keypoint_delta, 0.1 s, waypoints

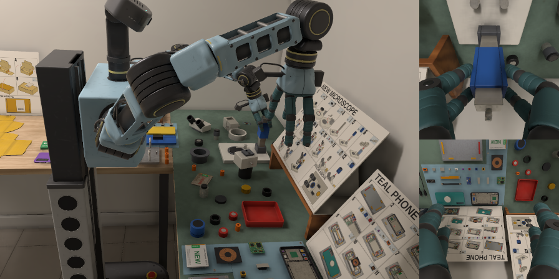R 190 304 680, 0 100 0, -12 0 99, 112, tips 19 -66 131, 19 66 131, -19 66 131, -19 -66 131. L 267 581 1306, 42 91 5, -12 0 99, 37, tips 18 26 130, 19 -27 131, -19 -27 131, -19 26 131. Base. Camera 1530, 3 46 89, 100 -7 0

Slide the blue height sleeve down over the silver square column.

R499500500 L499532499502500486498500515t500486496i500524492m500523492r500477492 B500500501
